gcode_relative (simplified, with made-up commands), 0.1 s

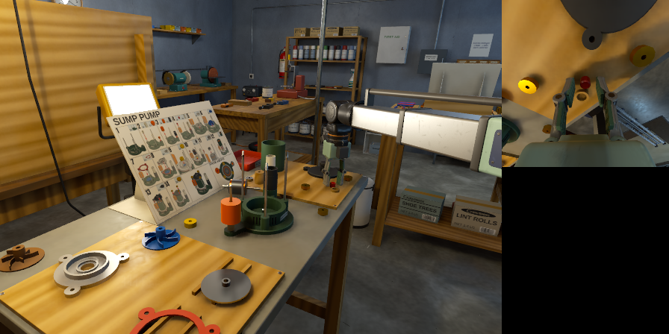R 654 -513 23, 0 0 -100, -70 -71 0, 36. Base. Camera 372 487 406, 49 -81 -32, -86 -52 2

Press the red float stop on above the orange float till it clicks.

G4 P0
